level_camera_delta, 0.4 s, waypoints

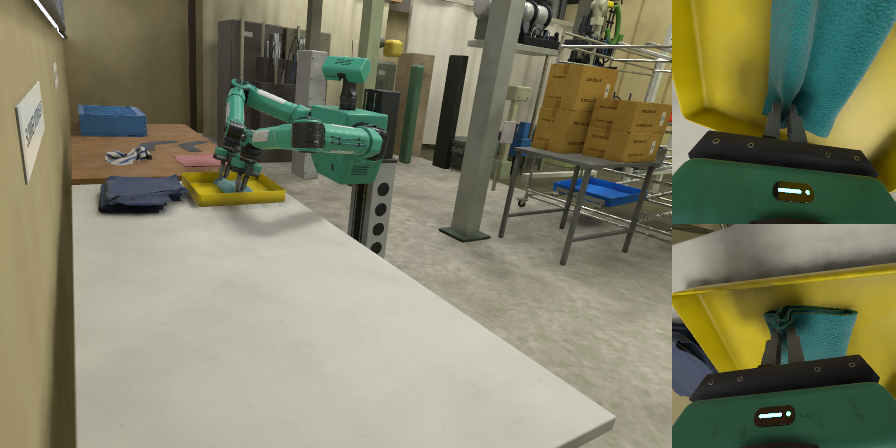R -444 474 1874, -21 96 -16, 83 26 50, 10. L -339 476 1700, -24 97 -10, 83 25 49, 10. Base. Camera 513, 3 32 95, 100 -9 0

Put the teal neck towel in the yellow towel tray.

R501505501500500501496 L502505501500500500495 B500500500
